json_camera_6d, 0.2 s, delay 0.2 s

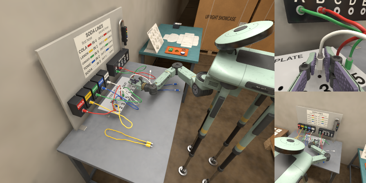R -57 -90 1327, -74 -30 60, 66 -51 56, 17. Base. Camera 915, -1 -75 -66
{"arm": {"position": [-0.057, -0.090, 1.327], "rotation": [-0.130, -0.807, -0.576, 0.656, -0.505, 0.560], "gripper": 0.017}, "base": [0.000, 0.000, 0.000]}

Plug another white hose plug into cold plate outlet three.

{"arm": {"position": [-0.058, -0.083, 1.331], "rotation": [-0.139, -0.794, -0.592, 0.656, -0.522, 0.545], "gripper": 0.000}, "base": [0.000, 0.000, 0.000]}
